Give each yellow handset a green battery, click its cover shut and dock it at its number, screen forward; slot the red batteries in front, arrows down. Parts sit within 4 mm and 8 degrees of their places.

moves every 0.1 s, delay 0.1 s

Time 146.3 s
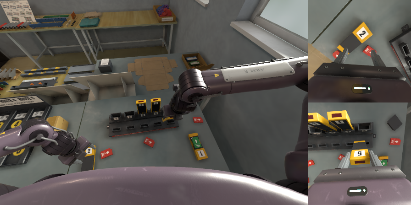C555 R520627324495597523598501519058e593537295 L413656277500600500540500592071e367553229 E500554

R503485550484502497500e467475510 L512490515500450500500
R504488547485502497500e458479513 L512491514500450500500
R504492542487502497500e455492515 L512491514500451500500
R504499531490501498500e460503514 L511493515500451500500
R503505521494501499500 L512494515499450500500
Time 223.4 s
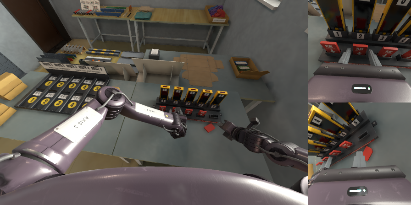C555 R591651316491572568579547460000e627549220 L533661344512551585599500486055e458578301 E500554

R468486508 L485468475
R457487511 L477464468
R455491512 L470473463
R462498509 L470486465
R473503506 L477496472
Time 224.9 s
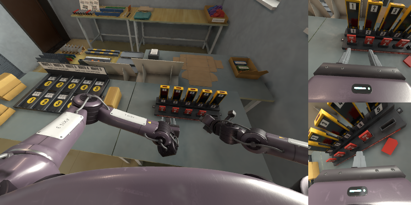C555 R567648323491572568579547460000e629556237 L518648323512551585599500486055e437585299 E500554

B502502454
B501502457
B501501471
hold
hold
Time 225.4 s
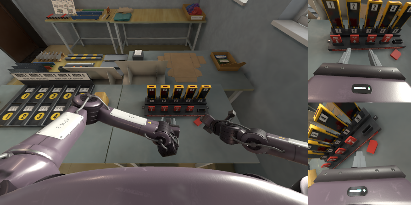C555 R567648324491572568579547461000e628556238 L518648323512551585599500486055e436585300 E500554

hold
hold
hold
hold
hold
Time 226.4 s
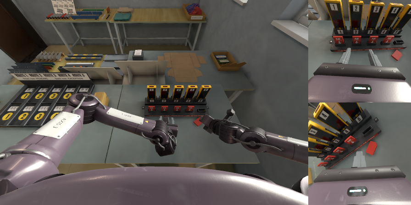C555 R568648324495574567589534469006e628557239 L511646323512551585599500486055e430583300 E500554

R501504503499477466540 L449496503
R502505503497475464537 L452502502
R503505503495474464500 L463506502
R504506502493474465500 L475508501
R504507502492475465500e491506531 L487507500
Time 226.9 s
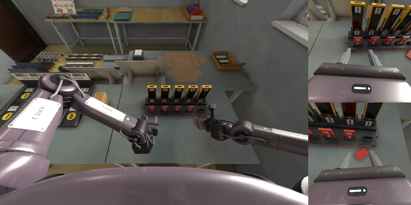C555 R570651326513576564594469517058e626561250 L490647324512551585599500486055e424564304 E500554

R503506502490475465500 L494504499
R502505503488474465500 L497502499
R502506502487474466500
R502507502485475467500
R503508502483476467500
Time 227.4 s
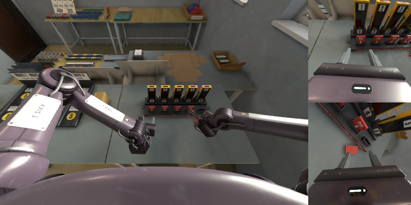C555 R572655328532574559538433564058e618566269 L489648324512551585599500486055e424563304 E500554

R503508502482476468500
R503508501481477470500
R501508500483481476500e469503532
R500507499486486482500e467483538
R501504500488489484500e464477538
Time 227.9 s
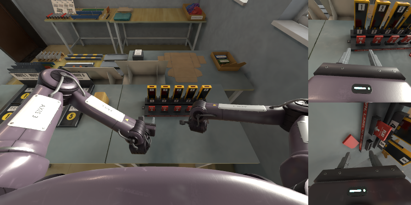C555 R573659329546572552480451585058e606572283 L489648324512551585599500486055e424563304 E500554

R502504500488489484500e465481531
R502506500485486482500e464485526
R502508500482484480500e462491522
R501509500484487483500e468497516
R500508500488491488500e476501510
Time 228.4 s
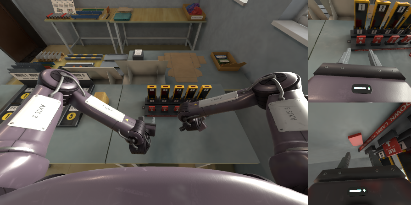C555 R574664330558567546445491583058e583562300 L489648324512551585599500486055e425563304 E500554

R500506499493495493500e487503505 L500499499
R500504499497498497500
hold
hold
R499499498
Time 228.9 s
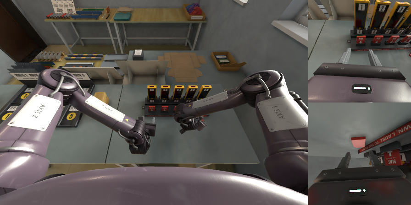C555 R574666330560567544440500580058e579563302 L489648324512551585599500486055e424563304 E500554

hold
hold
hold
hold
R500499498 L501499499
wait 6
R499509499
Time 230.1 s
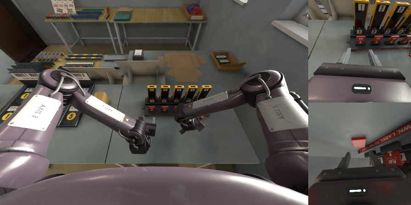C555 R575666330560567544440500580058e579563302 L489648324512551585599500486055e424563304 E500554

R498519500500501500500
R499520499
R499515499500500500460
R499508498500500501460
R499502498500500501460
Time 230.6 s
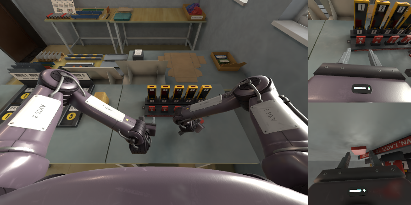C555 R574674330560567544441500581058e577568302 L489648324512551585599500486055e424563304 E500554

R500499499500500500460
R500499499500500500460 L500500498
hold
R499498499
R499493499
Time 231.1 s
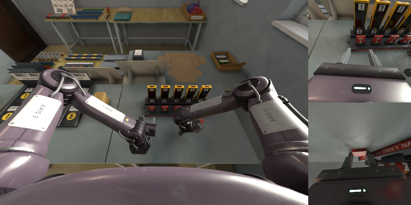C555 R574674330560567544441500581041e577568302 L489648324512551585599500486055e424564304 E500554

R500488499503502501500
R500488498513510509500
R500490499523518517500
R499492499528522522500
R499494498529523524500
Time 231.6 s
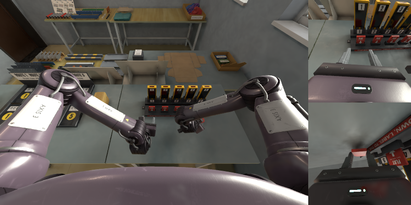C555 R574670330557567549460471587041e584567299 L489648324512551585599500486055e425564304 E500554

R499495498529524526500
R499496498528524528500e527506482
R499495498528523529500e534506476
R499495498527523529500e532502477
R499495498526523530500
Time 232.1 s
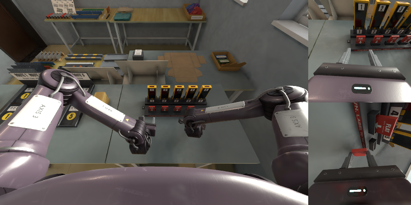C555 R574667330548565559519427565041e596570291 L489648324512551585599500486055e424563304 E500554

R498495498525522532500
R497495499524522533500
R498496499521520531500
R498497499514513521500
R498498499507506511500
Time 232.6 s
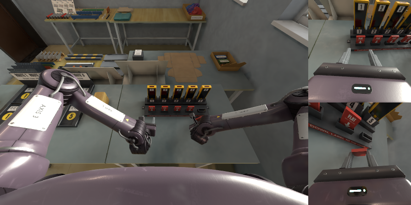C555 R574666330537561570581442507041e603559288 L489648324512551585599500486055e424563304 E500554

R496501498503503506500e508502493
R498500498503503505500e518509481
R501498498503503505500e518510480
R501497499504502505500e511509486
R500498500504503505500e507509489
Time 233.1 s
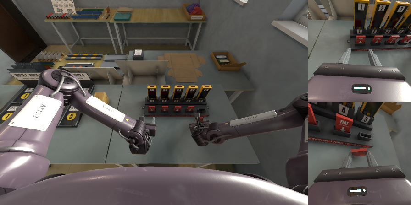C555 R573666329535560572588453496041e610563281 L489648324512551585599500486055e424564304 E500554

R499498500504503505500e504508492
R499498500504503505500
R500499498503503505500e502507497
R499498499503503505500
R500499498504503505500e501506496
